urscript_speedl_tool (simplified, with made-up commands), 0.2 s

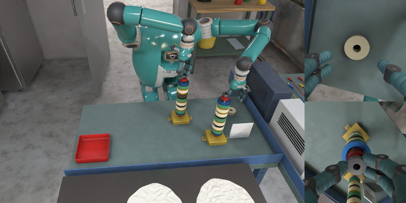R 147 616 946, -1 100 0, 59 1 80, 20, tips 0 -19 145, 12 19 146, -12 19 146. L 448 829 1005, 0 100 0, -94 0 -35, 68, tips 0 43 145, 12 -42 147, -12 -42 147. Base. Camera 913, 0 64 77, 100 1 0

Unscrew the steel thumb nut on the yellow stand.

right: speedl(in_tool([-0.004, 0.004, 0.001, -0.03, 0.01, -2.21]), a=5)
right: rq_move(244)
right: set_thumb([0.000, 0.013, -0.006])
right: set_index([0.000, -0.009, -0.005])
right: set_middle([0.000, -0.010, -0.005])
left: speedl(in_tool([0.000, 0.000, 0.000, 0.00, 0.00, 0.00]), a=5)
left: rq_move(118)
left: set_thumb([0.000, 0.000, 0.000])
left: set_index([0.000, 0.000, 0.000])
left: set_middle([0.000, 0.000, 0.000])
set_base([0.000, 0.000, 0.00])
